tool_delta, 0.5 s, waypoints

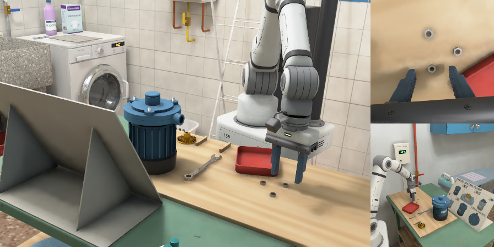R 256 445 863, -2 100 -1, -76 0 65, 52. Base. Camera 493, 1 35 94, 100 -3 0

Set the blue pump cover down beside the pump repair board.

R552608388497539516500 B500500500
